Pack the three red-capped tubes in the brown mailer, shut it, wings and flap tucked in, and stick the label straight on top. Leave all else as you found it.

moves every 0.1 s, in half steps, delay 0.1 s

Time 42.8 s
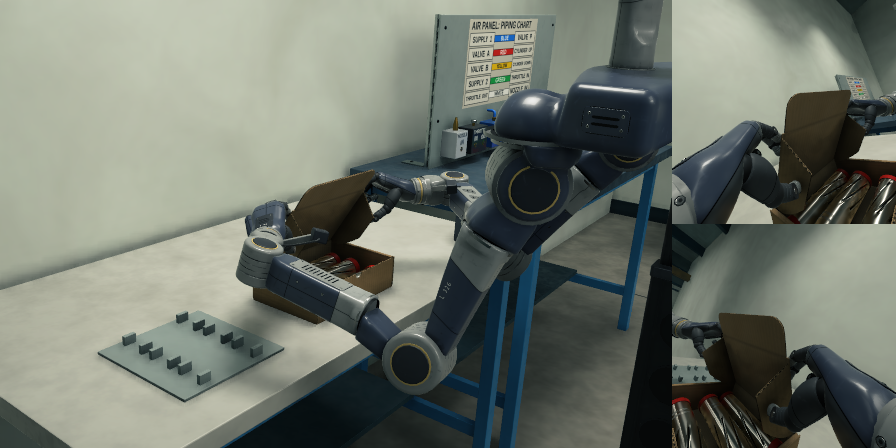C518 R516612622428557461435424508046t516517624i524579625m506577625r490540566l478539559e584614569 L480612576521556580524576440047t516484624i523421626m506422625r490460566l479461559e537625483

R522536485514496520500t501500500i500497500 L522534485514506520500
R512522491507498511500 L514520492507504511500i500503500
Lt501499500
hold
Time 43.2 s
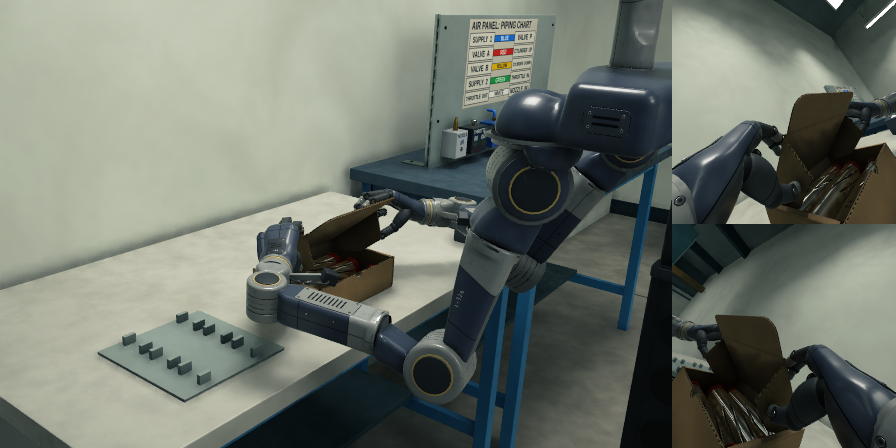C518 R520619619421550465447415498046t515517625i524578625m506577625r490540566l478539559e589618567 L484619573516550585511585448047t515484624i524422625m506422625r490460566l479461559e543628482

Li499502500
R504498500 L503500499499500497500t501503500i499497500m500495500
R516492516 L506504494494502490500t501511500i499489500m500490500
R530484533i500497500 L508508491490504481500t501513500i499488500
R530474529502508497500 L507510492495504476500t501511500i500490500e495498493
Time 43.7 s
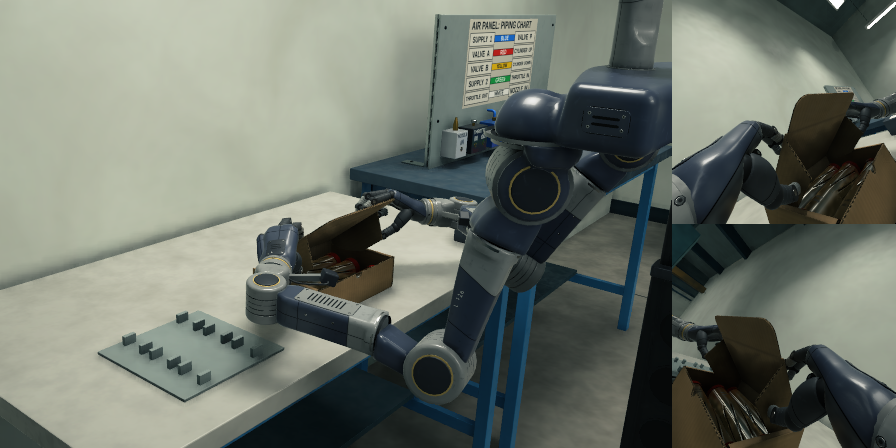C518 R522619620421551464447416498046t515516625i524578626m506577625r490540566l478539559e589618568 L485619572519551584513583446055t515488624i523418625m506418625r490460566l479461559e543628482

R524464514506518494500t499500500i500501500 L506508494502504476500t500503500i500495500m500498500e497498494
R518456497507526492500e509506457 L506506497508502474500t499499500
R512452486509530492500e514508443 L506506501513500473500t499497500i500501500
R510452483510532490500e520510445 L507508504517500475500
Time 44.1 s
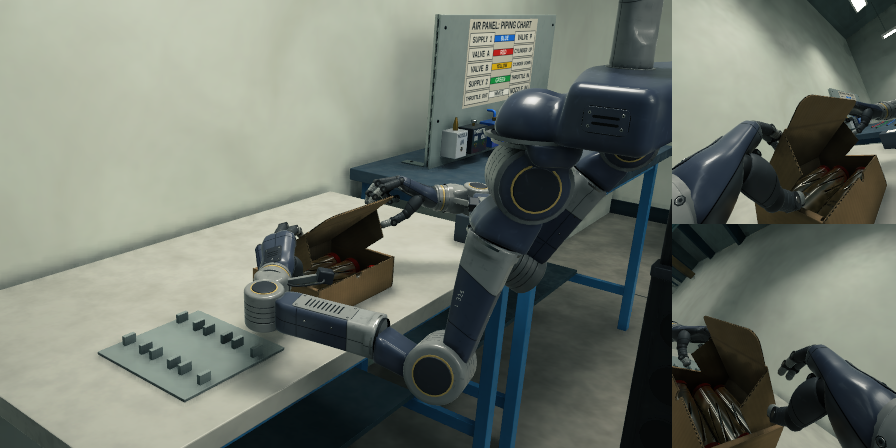C518 R527611624420555476443418502045t516517625i524577625m506577625r490540566l478539559e590619565 L486621571531546583527580446072t516496624i523408625m506411625r490460566l479461559e543628481

R512452484509532489500e521510447 L507508504516500477500i500503500
R511450485509532492500e521506452 L505506503509500484500i500504500m500502500
R509452484509532492500e518502453 L503502502m500503500
R508454482509532492500e515498453 Li500505501m500504500
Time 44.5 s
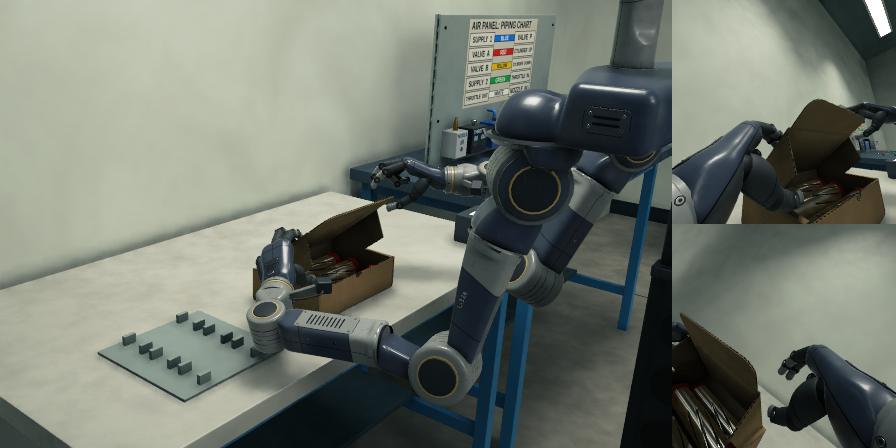C518 R529601621422562500438422511046t515517625i524577625m506577625r490540566l478539559e594621553 L487622572537531587541579454071t515495624i523408625m506410625r490460566l479461559e545628482

R503456479509530492500e511492453
R494464471507522492500 Li500505501m500504500
R483474461505514496500 Li500505500
R465486443
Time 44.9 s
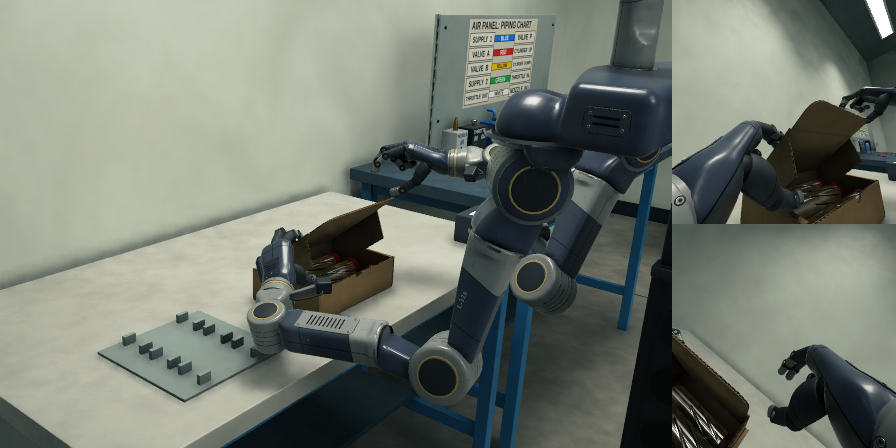C518 R529592617428567520436425520046t515517625i524577625m506577625r490540566l478539559e597619543 L487622572537531587541579455069t515495624i524410626m506411625r490460566l479461559e545628482

R449496425500502500500e520482437 Lm500503500
R442500416e518474432 Li500504500
R444500420e519472439
R460504433
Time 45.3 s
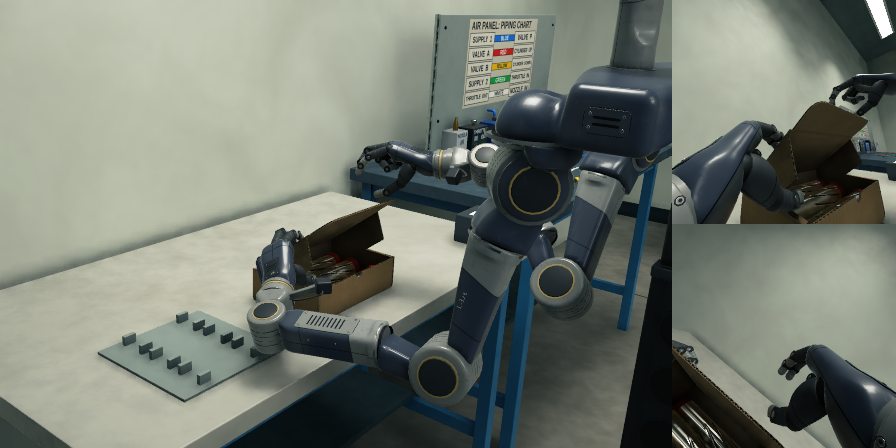C518 R518590602429567523437426522046t515517625i524577625m506577625r490540566l478539559e601616529 L487622572538531587541579455067t515494624i524412625m507413625r490460566l479461559e545628482

R478512446 Li499503500
R491520456
R502524464
R511532472
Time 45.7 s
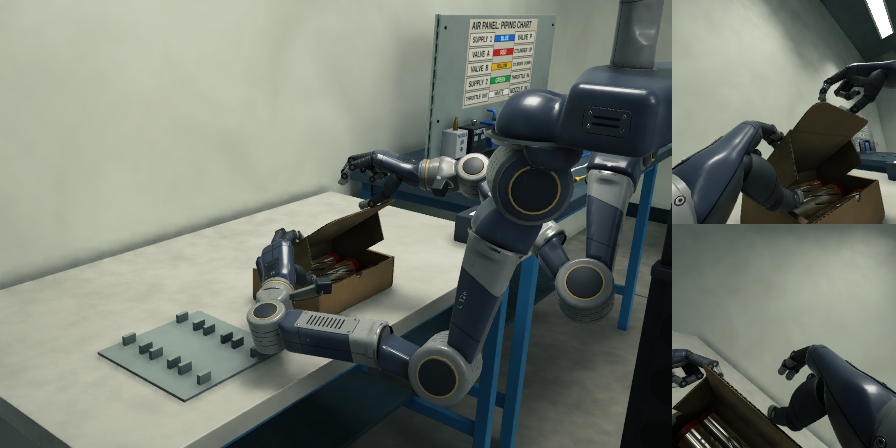C518 R512593589429567523437426521045t515517625i524577625m506577625r490540566l478539559e608613521 L488622572538531587541579454067t515494624i524413625m507413625r490460566l479461559e545628482

R516538479 Li500501500m500499500
R513536489t501498500e538510501 Li500498500m500498500
R507536495e502472464 Li500497500
R503538499t501494500e476442440
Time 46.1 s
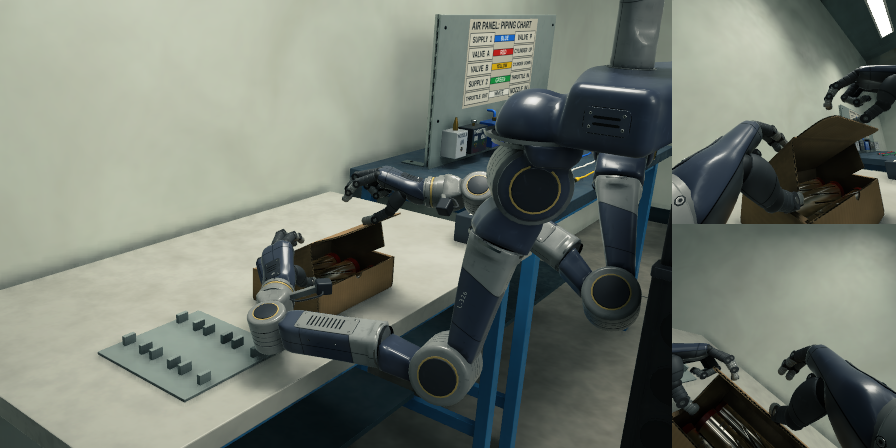C518 R514600585429567523437425521042t514520624i524577625m506577625r490540566l478539559e619615520 L488623572537531587541579454068t514497624i523415625m507413625r490460566l479461559e545628482

R496540502e482464467 Lt502494501
R492540507t500490501e495502504 Lt503493501
R487536511t500489501 Lt503492501
R482532515t500486501 Lt504491501
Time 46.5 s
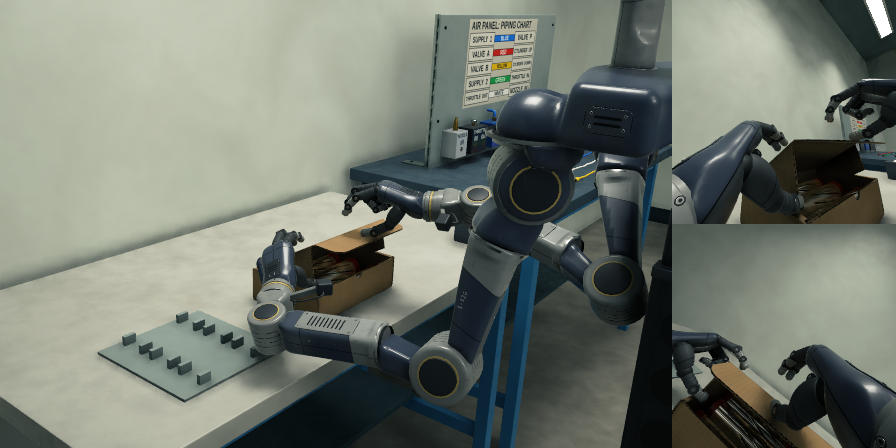C518 R514607585429567523437426521039t516524623i524577625m506577625r490540566l478539559e616609513 L488623572537531587541579455072t513499624i523412625m507412625r490460566l479461559e545628482

R478526518t499487501 Lt504490501
R477520519t499487501 Lt504489501
R479514520 Lt504488501
R485508519 Lt504490500
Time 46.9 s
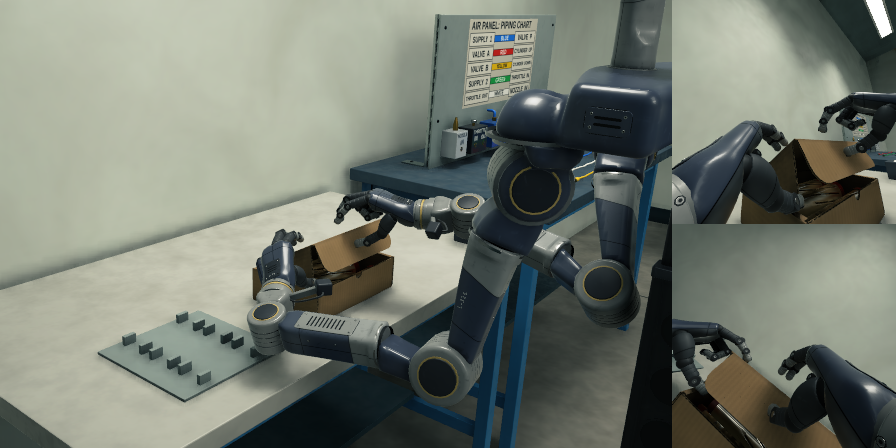C518 R510612587430567523436426522048t516515624i524577625m506577625r490540566l478539559e613612517 L488622572537531588541579455069t514497624i523412625m507412625r490460566l479461559e545628482

R491504511502500501500t498498500
Rt498501500
Rt498503500 Lt500498500
Rt497505500 Lt499500500
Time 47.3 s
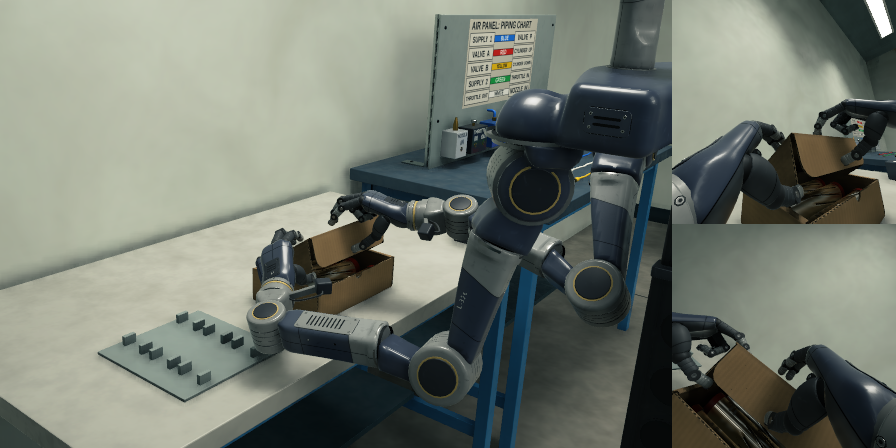C518 R507613589430568523436426521054t516508624i524577625m506577625r490540566l478539559e611612519 L487622572537531587541579454062t517489625i523412625m507412625r490460566l479461559e545628482

Rt497506500 Lt499501500
Rt498507500 Lt499502500
Rt498507500 Lt499504500
Rt498507500 Lt498504500
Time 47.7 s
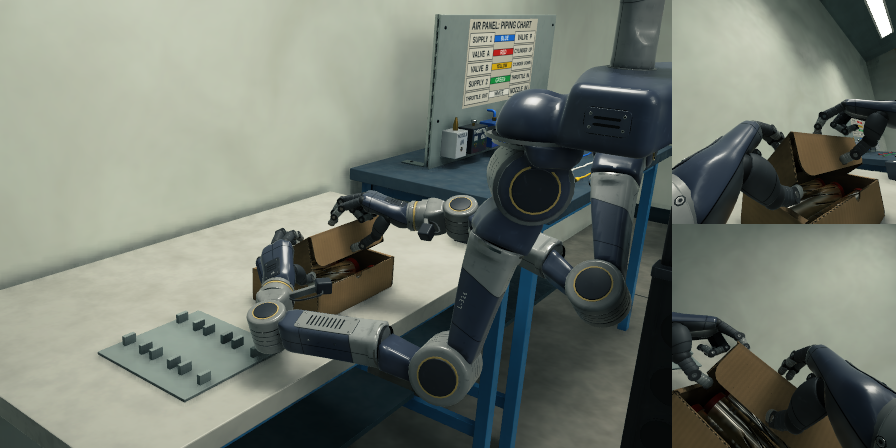C518 R507613589430568523436426521051t515511625i524577625m506577625r490540566l478539559e611613519 L487622572537531587541579454062t517490625i523412625m507412625r490460566l479461559e545628482

Rt498507500
Rt498507500 Lt499502500
hold
Rt499506499 L502498501498502503500t500499500
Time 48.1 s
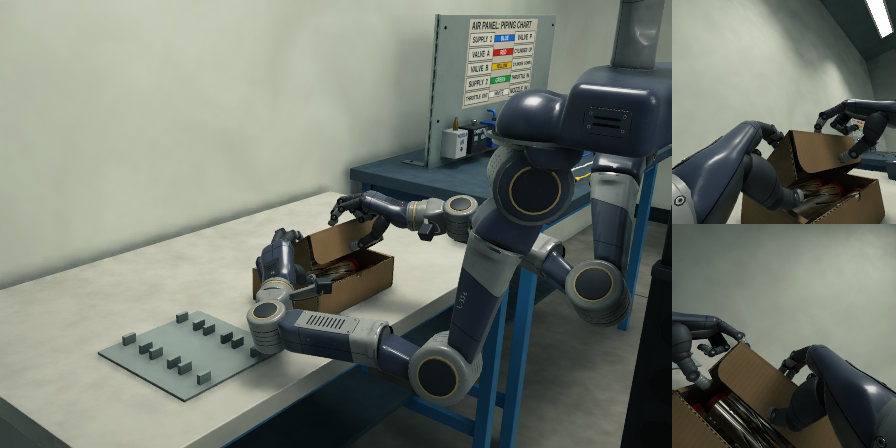C518 R507613589430568523436426521047t515515625i524577625m506577625r490540566l478539559e612613519 L487622572537531587541579454067t515494625i523411625m507412625r490460566l479461559e545628482

L500496500492506514500t500499500i500502500m500501500
L498494496484508523500t500499500
L499492495481508526500t500501500m500502500
L498490496479508525500i501503500
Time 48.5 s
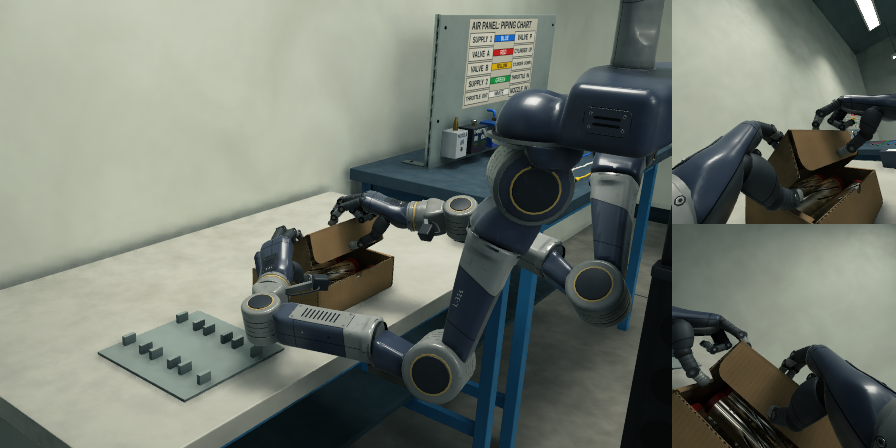C518 R507613589430568523436426521046t514516624i524577625m506577625r490540566l478539559e612613519 L487622572537540584532579448067t515493625i523411625m507412625r490460566l479461559e542627482

L498490496481510526500i501504500
Rt500505499 L499492495481510526500i501505500
L500492496481510526500m499500500
R501498503 L500494496483508525500m500499500
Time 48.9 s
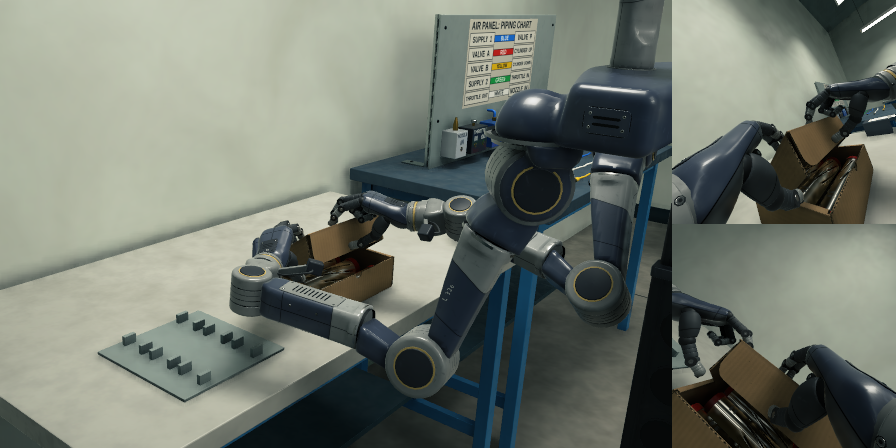C518 R507614590430568523436426521046t514516624i524577625m506577625r490540566l478539559e612613519 L485621570532559574513575435068t515494625i524410625m506413625r490460566l479461559e535625481

R502504504 L506504494494504519500i501507501
R504512500 L513514494503502515500
R505518499 L513518494504502516500i501508501
R508520498 L511518493504502521500i501508500
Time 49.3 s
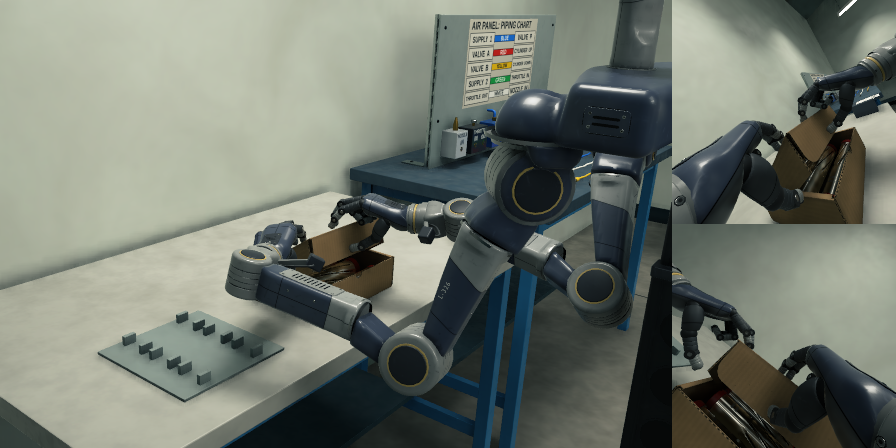C518 R508616589430567523436426521046t515516624i524577625m506577625r490540566l478539559e615615520 L485622569524568570498572431068t515494625i524410626m506412625r490460566l479461559e535625480

R508520498t499505500 L511518493501502523500i500508500
R505520499 L510516494498502524500i500509500
R505518499 L508516493498502524500
R507516500e510504503 L507516495498502524500i501509500
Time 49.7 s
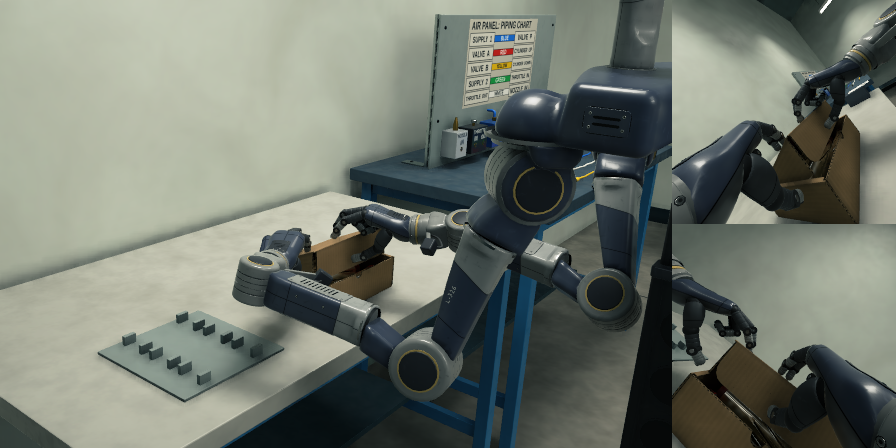C518 R509620588430567523436426521046t515516624i524577625m506577625r490540566l478539559e619617522 L486625568514570570487571431067t515494625i523411625m506412625r490460566l479461559e538626480

R507514500e497490489 L507514495499500522500
R505510499e489484480 L507512495500498521500
R503504499e489488487
L504504498
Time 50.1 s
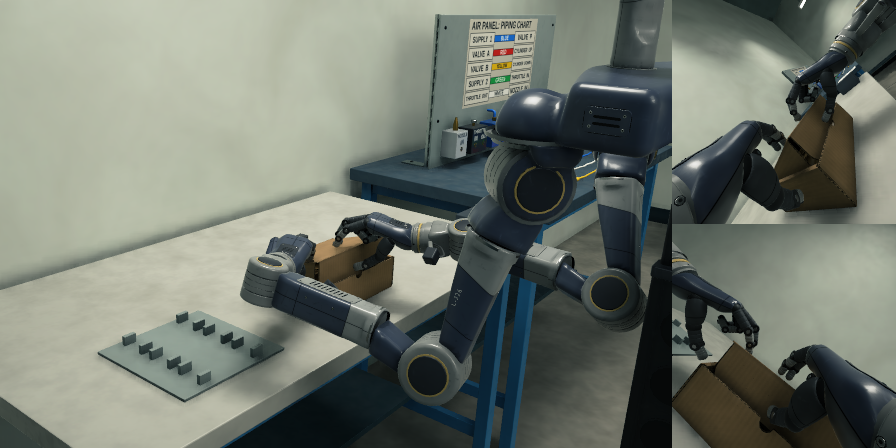C518 R510624587430567523436426521047t515516625i524577625m506577625r490540566l478539559e619616520 L486628567501572569476568430067t515494625i524412625m506412625r490460566l479461559e541627479

L503504499499502502500
Rt499506500 Li500508500
Rt499507499 L503502499
R505496503e495496497 L504504498499500502500
